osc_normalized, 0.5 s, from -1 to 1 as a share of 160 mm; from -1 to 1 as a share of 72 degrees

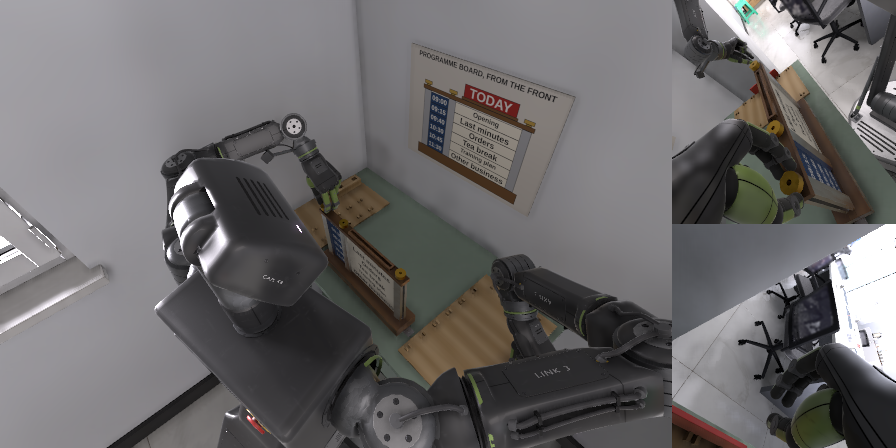R 334 -330 139, -38 5 -92, -32 -95 8, 13, tips 15 33 124, 24 61 125, 6 60 125, -10 40 66, -21 39 60. L 418 263 252, 0 0 -100, 21 98 0, 21, tips 16 -29 124, 24 -65 125, 6 -64 125, -10 -41 57, -22 -41 51. Base. Camera -59 -276 939, 47 50 -73, 63 -77 -12

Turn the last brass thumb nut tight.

[-0.002, 0.002, 0.002, 0.000, 0.000, 0.000, 0.73, 0.000, 0.000, 0.000, 0.000, 0.000, 0.000, 0.000, 0.000, 0.000, 0.000, 0.000, 0.000, 0.000, 0.000, 0.000, -0.016, 0.008, 0.037, 0.002, -0.002, 0.706, 0.43, 0.001, 0.011, 0.000, 0.001, -0.014, 0.001, 0.000, -0.013, 0.000, 0.001, -0.002, 0.016, 0.003, 0.003, 0.016, 0.000, 0.000, 0.000]
